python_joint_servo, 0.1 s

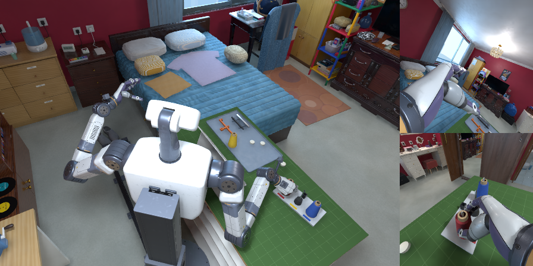R joints -13 12 25 117 -27 -81 110, 373 -556 93, 55 -30 -78, -47 -88 0, 38, tips 15 17 124, 24 69 126, 6 71 125, -10 43 56, -22 42 51. L joints -1 49 24 120 92 -33 37, 523 319 464, 47 -87 -16, -83 -37 -42, 96, tips 15 12 123, 21 -106 124, 4 -106 125, -13 -107 122, -28 -104 102. Torso joints 837. Base. Camera -508 -208 1276, 69 13 -71, 21 -98 3
right.servo_j([-0.234, 0.208, 0.444, 2.040, -0.466, -1.413, 1.921])
right.gripper.move(0.038)
right.move_thumb(0.015, 0.017, 0.124)
right.move_index(0.024, 0.069, 0.126)
right.move_middle(0.006, 0.071, 0.125)
right.move_ring(-0.010, 0.043, 0.056)
right.move_little(-0.022, 0.042, 0.051)
left.servo_j([-0.017, 0.858, 0.416, 2.102, 1.606, -0.567, 0.654])
left.gripper.move(0.096)
left.move_thumb(0.015, 0.012, 0.123)
left.move_index(0.021, -0.106, 0.124)
left.move_middle(0.004, -0.106, 0.125)
left.move_ring(-0.013, -0.107, 0.122)
left.move_little(-0.028, -0.104, 0.102)
torso.move(0.837)
base.move(0.000, 0.000, 0.000)

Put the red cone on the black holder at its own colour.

right.servo_j([-0.233, 0.206, 0.443, 2.030, -0.469, -1.403, 1.925])
right.gripper.move(0.023)
right.move_thumb(0.017, 0.042, 0.119)
right.move_index(0.023, 0.057, 0.123)
right.move_middle(0.005, 0.058, 0.121)
right.move_little(-0.021, 0.042, 0.051)
left.servo_j([-0.015, 0.859, 0.412, 2.102, 1.603, -0.566, 0.657])
